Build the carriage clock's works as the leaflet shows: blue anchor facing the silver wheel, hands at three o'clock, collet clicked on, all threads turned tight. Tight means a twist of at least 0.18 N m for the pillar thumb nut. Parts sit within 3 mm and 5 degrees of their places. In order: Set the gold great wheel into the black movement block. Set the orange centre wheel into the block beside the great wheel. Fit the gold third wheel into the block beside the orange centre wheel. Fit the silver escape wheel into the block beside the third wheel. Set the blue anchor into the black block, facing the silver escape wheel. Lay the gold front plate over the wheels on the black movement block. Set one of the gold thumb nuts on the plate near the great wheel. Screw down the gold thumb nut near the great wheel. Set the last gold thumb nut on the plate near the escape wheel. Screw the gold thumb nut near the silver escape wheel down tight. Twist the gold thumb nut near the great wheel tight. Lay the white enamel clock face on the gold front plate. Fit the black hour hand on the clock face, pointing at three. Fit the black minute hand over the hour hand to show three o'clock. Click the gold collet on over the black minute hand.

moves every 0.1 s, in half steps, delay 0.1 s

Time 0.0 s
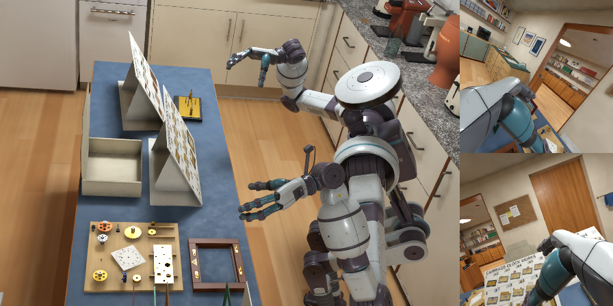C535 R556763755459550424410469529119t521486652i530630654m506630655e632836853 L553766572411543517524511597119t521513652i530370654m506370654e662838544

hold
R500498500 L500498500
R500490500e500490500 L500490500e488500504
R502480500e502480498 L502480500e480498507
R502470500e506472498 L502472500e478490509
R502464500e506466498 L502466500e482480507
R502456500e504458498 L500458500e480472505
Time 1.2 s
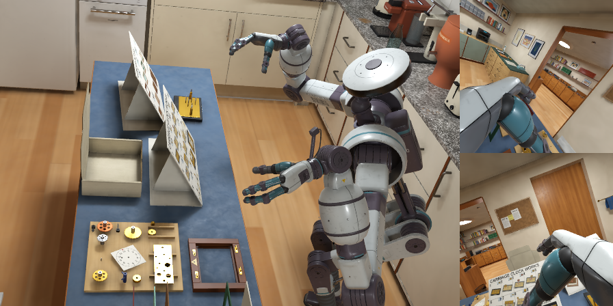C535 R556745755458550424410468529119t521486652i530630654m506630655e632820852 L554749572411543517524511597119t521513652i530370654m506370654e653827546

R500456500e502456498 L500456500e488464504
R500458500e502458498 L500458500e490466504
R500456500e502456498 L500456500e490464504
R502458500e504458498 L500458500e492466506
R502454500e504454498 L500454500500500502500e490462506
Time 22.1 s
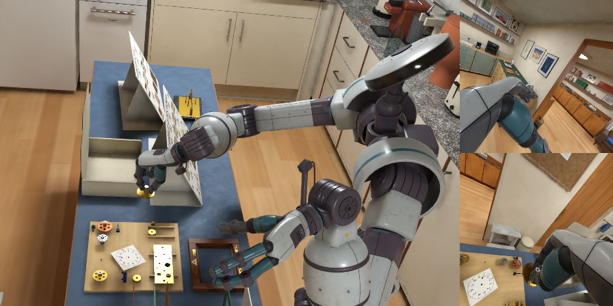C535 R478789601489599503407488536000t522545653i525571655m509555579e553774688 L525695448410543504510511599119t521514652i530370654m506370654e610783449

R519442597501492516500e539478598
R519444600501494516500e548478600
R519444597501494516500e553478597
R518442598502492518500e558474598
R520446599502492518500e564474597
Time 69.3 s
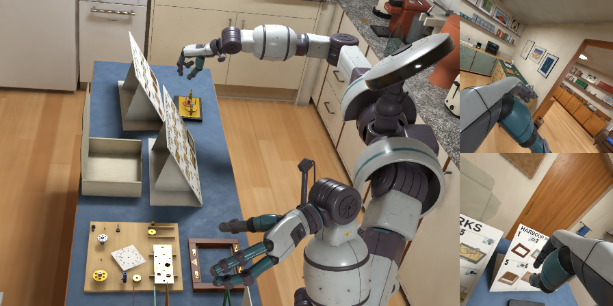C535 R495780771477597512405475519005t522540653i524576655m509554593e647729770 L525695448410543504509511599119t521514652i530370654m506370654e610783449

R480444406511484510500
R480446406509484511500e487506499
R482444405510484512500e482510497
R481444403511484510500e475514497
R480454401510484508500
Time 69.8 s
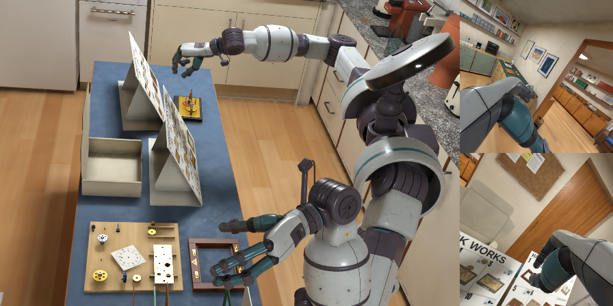C535 R490766749466593517406465505005t522540653i524576655m509554593e645731769 L525695448410543504509511599119t521514652i530370654m506370654e610783449

R477462401510482508500
R476472396506480506500
R475486395504480502500
R476494392503480501500
R476502392503478501500
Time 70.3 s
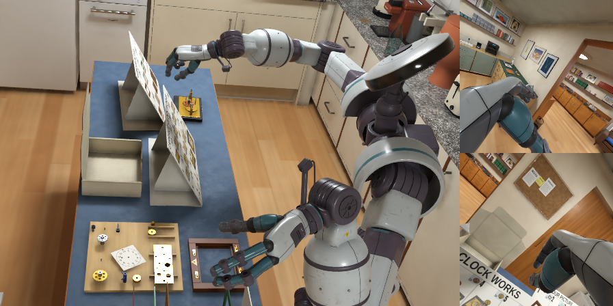C535 R485757722458589518409460487005t522540653i524576655m509554593e633739767 L525695448410543504509511599119t521514652i530370654m506370654e610783449

R474502393503478501500
R474504393500478500500e434532476
R474502393500478500500
R476502392502478499500
R476502392502480499500
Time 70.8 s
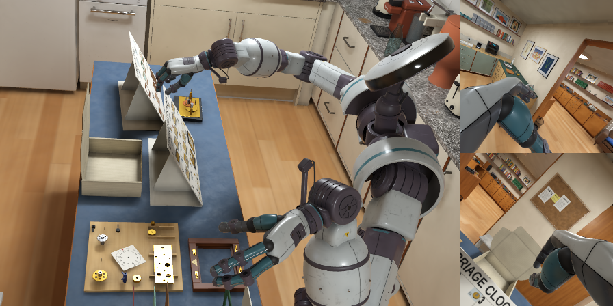C535 R479758694455589511414461469005t522540653i524576655m509554593e616749760 L525695448410543504509511599119t521514652i530370654m506370654e610783449

R474502393501480502500
R474504393501478502500
R476502392502478499500e430518457
R476502392502478499500e429514455
R474500393503478501500e431514452
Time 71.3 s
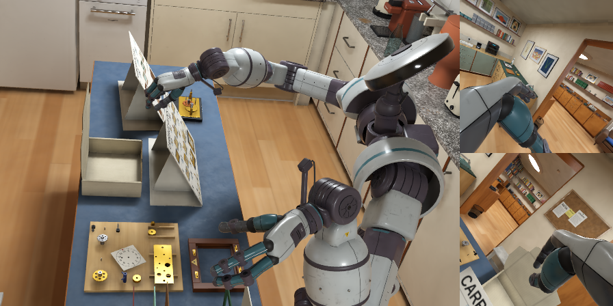C535 R472759665454589504421462452005t522540653i524576655m509554593e597756750 L525695448410543504509511599119t521514652i530370654m506370654e610783449

R474506393502478499500e430516447
R475502390500480500500e432512446
R474510393502480499500
R475522395504480500500
R476532399506482498500
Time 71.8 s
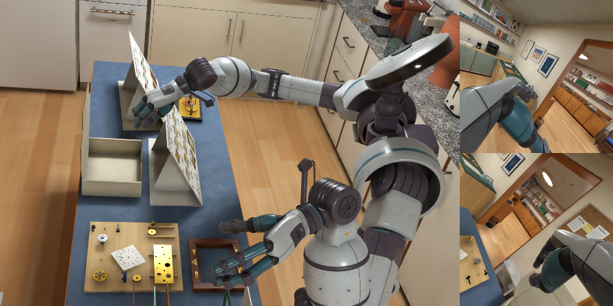C535 R466760637455589497431463437005t522540653i524576655m509554593e579759735 L525695448410543504509511599119t521514652i530370654m506370654e610783449

R478550403507484496500
R478560407508486497500
R479564411509488496500
R478566414509488496500
R478566414509488496500e460510433
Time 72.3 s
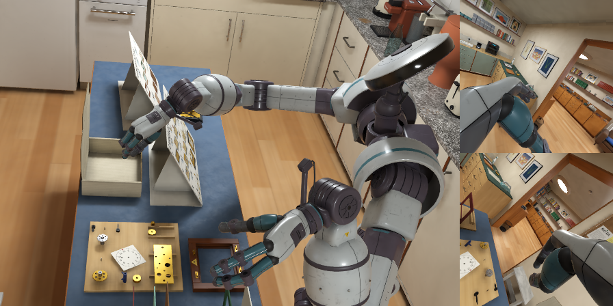C535 R461773611458591498440470426005t522540653i524576655m509554593e565764718 L525695448410543504509511599119t521514652i530370654m506370654e610783449

R480568413509488496500e460510431
R479566411511488495500e461510428
R479570411511488495500e462512422
R479568411509488496500e465510420
R480566413509488496500
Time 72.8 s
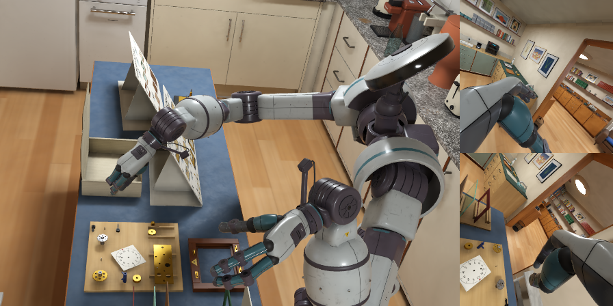C535 R456791589462593502447481417005t522540653i524576655m509554593e555767699 L525695448410543504509511599119t521514652i530370654m506370654e610783449

R480568413509488496500
R480568413509488496500
R479566411509488496500
R479566411509490496500
R479566416509490496500
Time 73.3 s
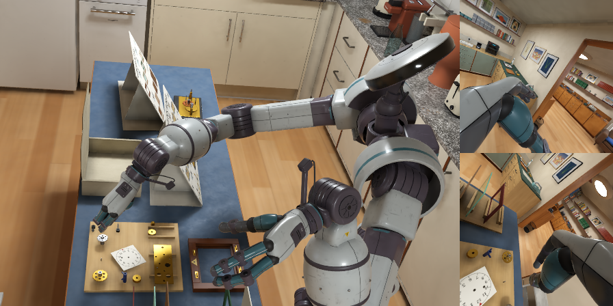C535 R451808566466594507456491411005t522540653i524576655m509554593e547769676 L525695448410543504509511599119t521514652i530370654m506370654e610783449

R483562421509490496500
R488540448506492498500
hold
hold
hold
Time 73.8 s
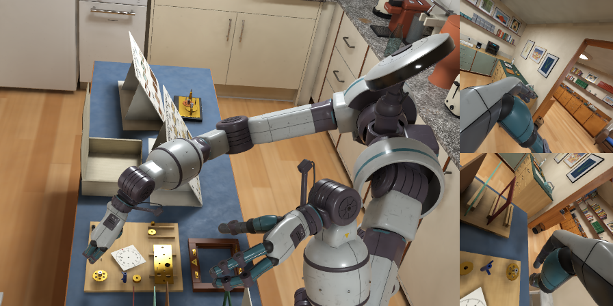C535 R447821550468594511463498407005t522540653i524576655m509554593e544769656 L525696448410543504509511599119t521514652i530370654m506370654e610783449

R499500503
hold
R500510496
R500530493e500504493
R498538494e502508489
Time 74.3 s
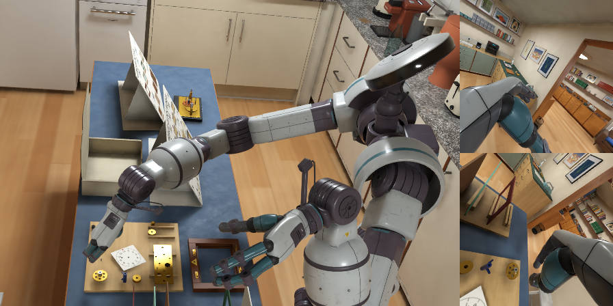C535 R447822550468594511463498407005t522540653i524576655m509554593e545770656 L525695448410543504509511599119t521514652i530370654m506370654e610783449

hold
R500504500
hold
hold
hold
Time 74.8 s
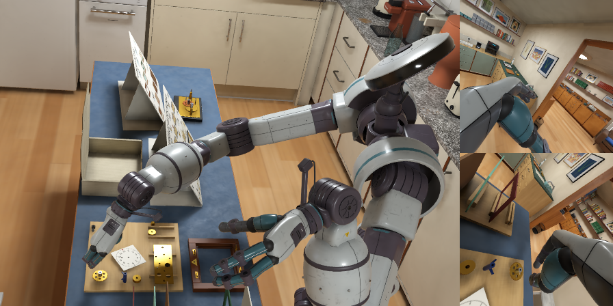C535 R447826550468594511463498407005t522540653i524576655m509554593e545770655 L525695448410543504509511599119t521514652i530370654m506370654e610783449

R502506499t500499500
R505512497t500496500i500504500
R507516496t500492500i499507500
R508514495t500490500i499510500
R508512497t500489500i498511500
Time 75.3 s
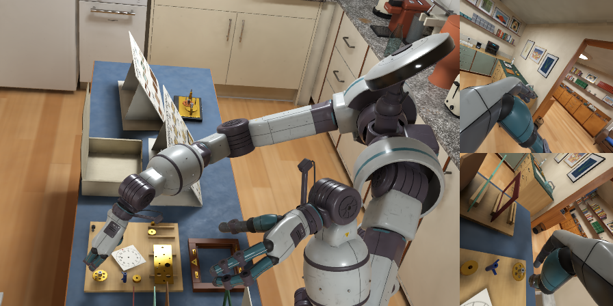C535 R448828549468594511463498407013t522535653i523581655m509554593e546772655 L525695448410543504509511599119t521514652i530370654m506370654e610783449

R508514497t500489500i498511499
R508514497t500492500i499508499
R507514496
R507516496502500499500
R507520496
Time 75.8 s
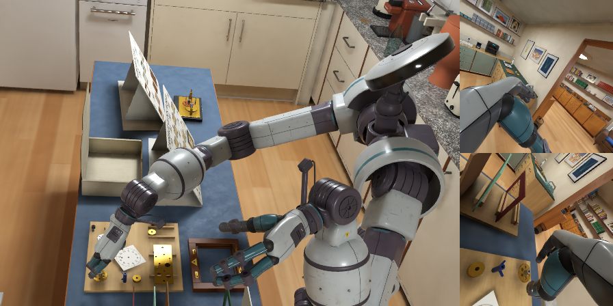C535 R450831548468594511463498407031t521523653i522594654m509554593e547774655 L525695448410543504509511599119t521514652i530370654m506370654e610783449

R506524498
R504526500
R502530499
R502530499
R500518500
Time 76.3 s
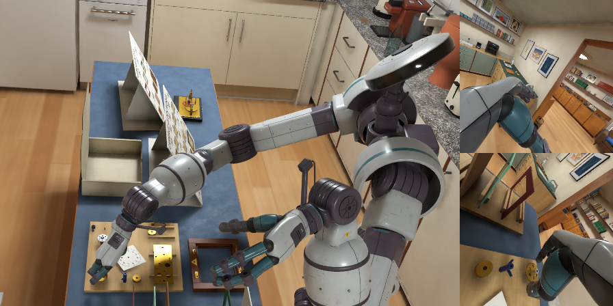C535 R451838548468594511463499407032t521522653i522594654m509554593e548776653 L525695448410543504509511599119t521514652i530370654m506370654e610783449

hold
hold
R500500500
Rt500504500i500499500
Rt500507500i500496500
hold
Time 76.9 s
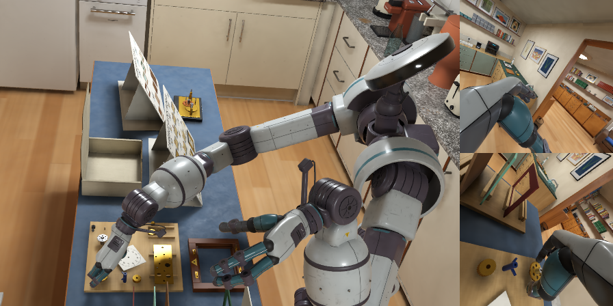C535 R451840548468594511463498407031t521523653i522594654m509554593e549777653 L525695448410543504509511599119t521514652i530370654m506370654e610783449

Rt500505500i500496500
Rt500504500i500496501
Rt500499500
Ri501495500
Rt500502499i500497499
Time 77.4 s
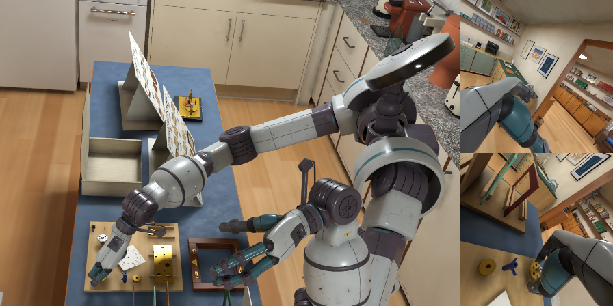C535 R451840548468594511463498407023t521529654i522589655m509554593e549777653 L525695448410543504509511599119t521514652i530370654m506370654e610783449

Rt501508499i501495499m500500498
Rt501511498i501494499m500499496
R500500500
Rt500508499m500500496
Rt500507499i500493499m500500496
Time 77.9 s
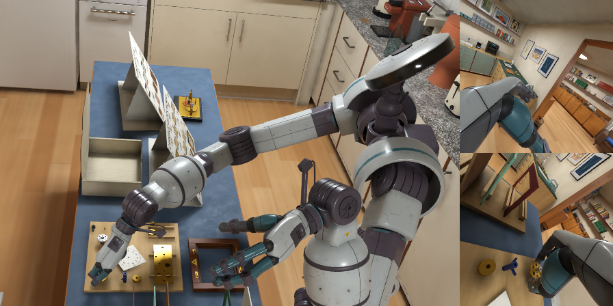C535 R451840548468594511463499407020t522530653i523587655m509554589e549777653 L525695448410543504509511599119t521514652i530370654m506370654e610783449

Rm500500496
Rm500500496
hold
R500494500m500500496
R500486500
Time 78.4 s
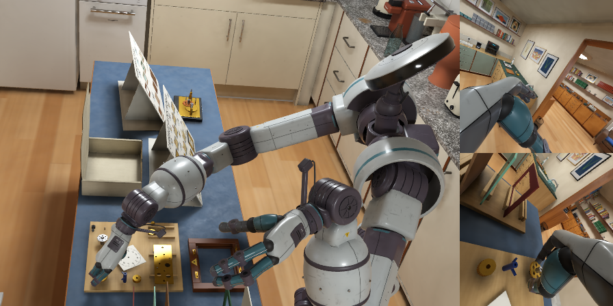C535 R451840548468594511463499407020t521530653i522587655m509554584e549777653 L525695448410543504509511599119t521514652i530370654m506370654e610783449

R500476500m500501497
R500470500
R500456500
R500446500m500501499e487474513
R500448500
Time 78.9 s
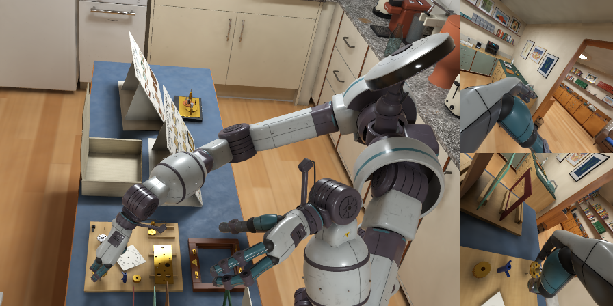C535 R451833548468594511463498407021t521530653i522587655m509555580e547775654 L525695448410543504509511599119t521514652i530370654m506370654e610783449

R500462500500500500500
R500480500
hold
R500500500
hold
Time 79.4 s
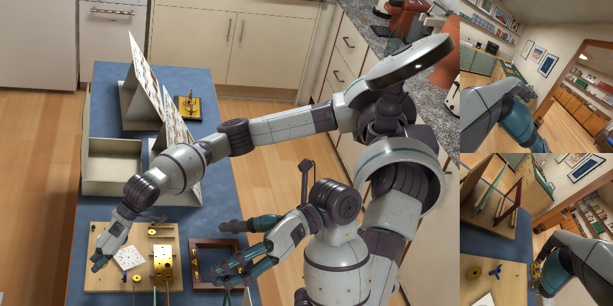C535 R451825548468594511463498407021t521530653i522587655m509556579e545771656 L525695448410543504509511599119t521514652i530370654m506370654e610783449

R500494500
R500472500
R500444500
R500414504
R504402514498502501500
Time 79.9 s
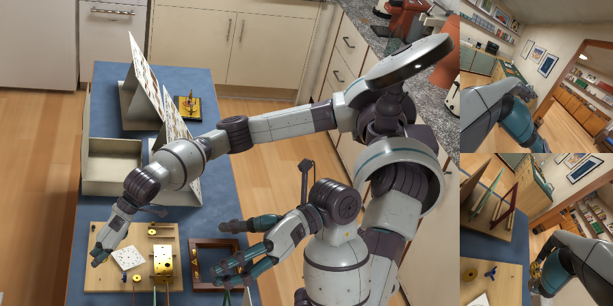C535 R451815548468594511463498407021t521530653i522587655m509556579e544767658 L525695448410543504509511599119t521514652i530370654m506370654e610783449

R510404541495506503500e493468556
R515420569492508503500
R518436591491510504500
R520446599489512502500
R520450601488512503500
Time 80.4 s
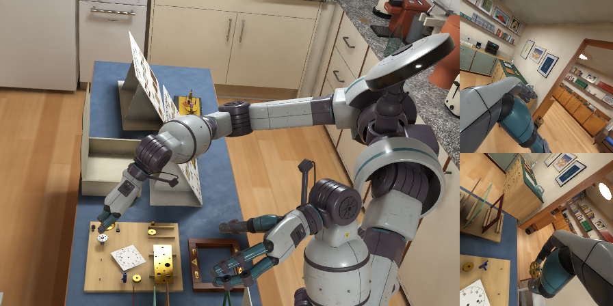C535 R454796563465593508457491410021t521530653i522587655m509556579e544763673 L525695448410543504510511599119t521514652i530370654m506370654e610783449

R519450600489512505500
R519452600489512505500e535498596
R520450599489512505500
R522450600489512505500
R522450600491512504500
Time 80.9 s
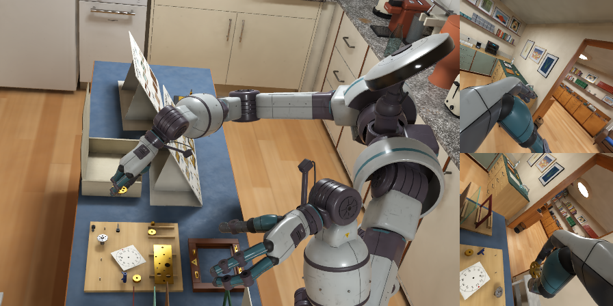C535 R459782588461592502448480417021t521530653i522587655m509556579e553764699 L525695448410543504510511599119t521514652i530370654m506370654e610783449

R520450601491514504500
R519450600489514505500
R520452599489512505500
R522454600491512504500e556484576
R521456603491514504500e557480575
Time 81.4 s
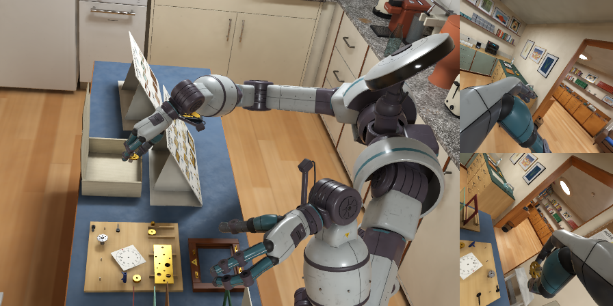C535 R464768616457590497440469427021t521530653i522587655m509556579e569763723 L525695448410543504510511599119t521514652i530370654m506370654e610783449

R521464603492516503500
R522476605494516502500
R520478606494516502500
R521484607496518500500
R521492607500520500500
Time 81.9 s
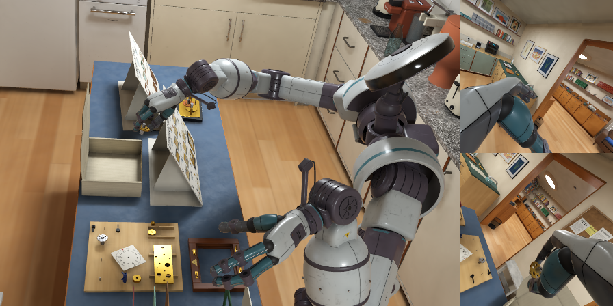C535 R469761641454589497432463437021t521530653i522587655m509556579e582760738 L525695448410543504510511599119t521514652i530370654m506370654e610783449

R521494607500520500500
R521496607500520500500e570476553
R521496607500520500500e570472550
R523496609500520500500
R521496607499520498500
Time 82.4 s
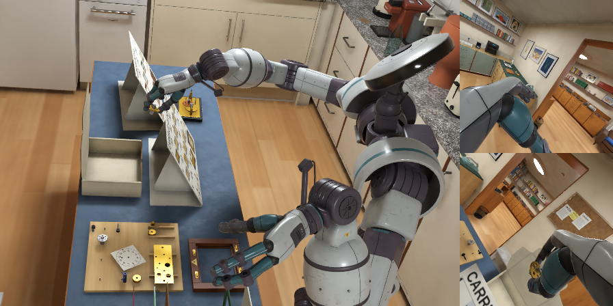C535 R474760670454589505421463451021t521530653i522587655m509556579e600755752 L525695448410543504510511599119t521514652i530370654m506370654e610783449

R521494607500520500500
R521496607500520500500
R522494609500520500500
R521496607497520499500
R521494607498520501500
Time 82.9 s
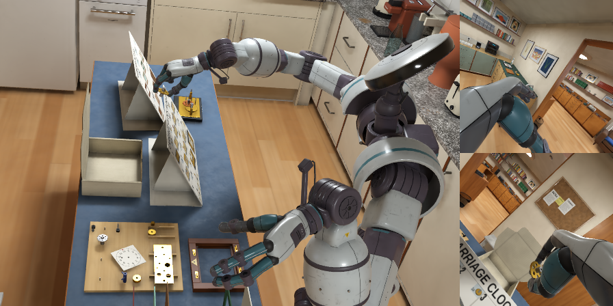C535 R480759698456589512414462466021t521530653i522587655m509556579e618748761 L525695448410543504510511599119t521514652i530370654m506370654e610783449

R521496607500520500500e563456524
R521496607500520500500
R520502609501520497500
R520512606501520497500
R519522604501520494500
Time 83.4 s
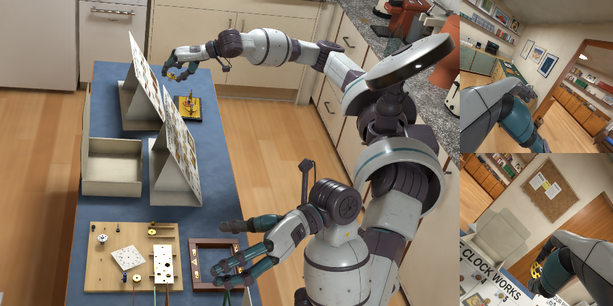C535 R485759727459589519409462482021t521530653i522587655m509556579e634738767 L525695448410543504510511599119t521514652i530370654m506370654e610783449

R518534602500518493500t502507499
R516544599502518492500
R516554595502516489500
R515560590502516489500
R515562590502516489500
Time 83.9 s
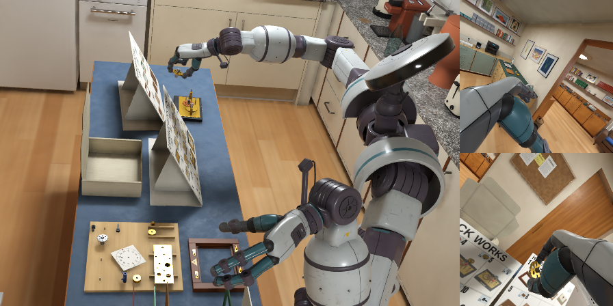C535 R489770753470592525405470496021t523530653i522587655m509556579e642732769 L525695448410543504510511599119t521514652i530370654m506370654e610783449

R514560588501516487500
R514560588503516486500
R514562588503518486500t499507499
R515564590502518489500
R514564588502516489500
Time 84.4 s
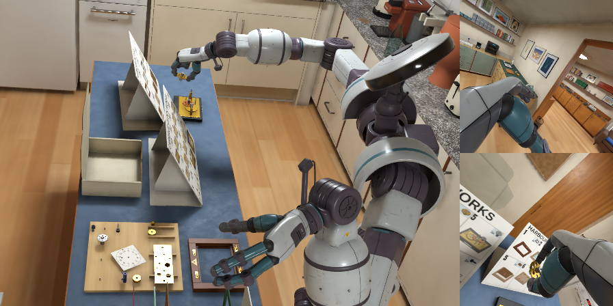C535 R494786777484594530402480510021t522530653i522587655m509556579e642734769 L525695448410543504510511599119t521514652i530370654m506370654e610783449

R516564587503516486500e483514496
R514562588503516486500
R515560590502516489500
R514564588502516489500
R514564588504516488500
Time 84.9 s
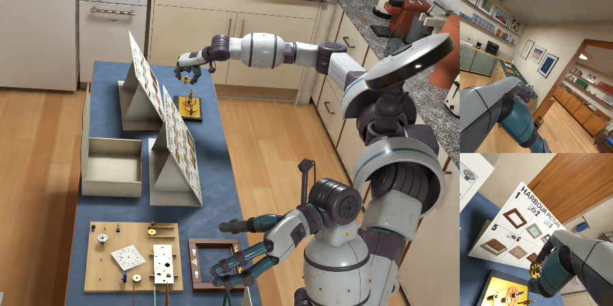C535 R498803800499595532403491524021t522530653i522587655m509556579e638739768 L525695448410543504510511599119t521514652i530370654m506370654e610783449

R512566578502514489500
R511566565502512492500
R505560537
R501548513503502498500
R500528500
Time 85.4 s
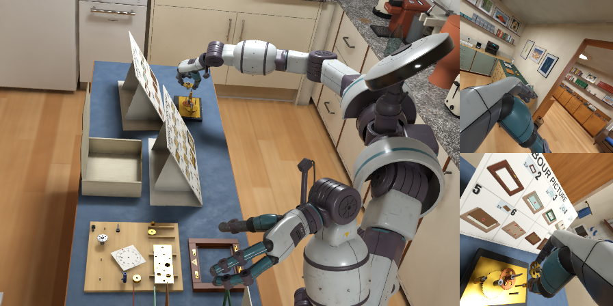C535 R501820817510594533406498533021t522530653i522587655m509556579e630748764 L525695448410543504509511599119t521514652i530370654m506370654e610783449

hold
R499500498
hold
hold
hold
